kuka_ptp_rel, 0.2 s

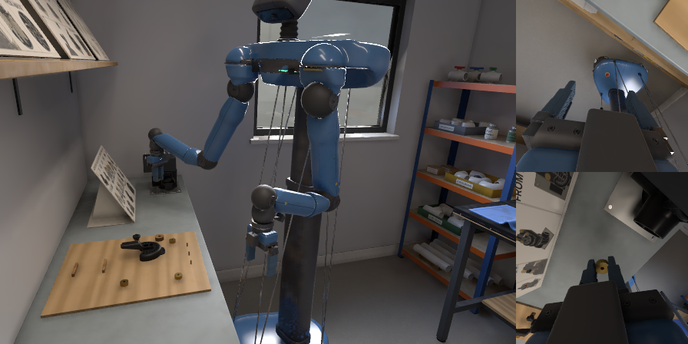R joints 65 21 88 0 -109 3, 281 -651 977, 1 0 -100, -93 -38 -1, 23. L joints 5 -20 131 0 -111 -5, 299 234 954, 0 0 -100, 0 -100 0, 94. Torso joints 789. Base. Camera 880 945 1541, -59 -75 -30, -80 60 4

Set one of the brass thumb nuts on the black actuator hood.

R: PTP_REL {A1 0.89, A2 1.82, A3 1.65, A4 -0.17, A5 -2.92, A6 -9.94}
R: GRIP(0.0)
L: PTP_REL {A1 0.19, A2 -0.03, A3 0.01, A4 0.04, A5 0.03, A6 -0.17}
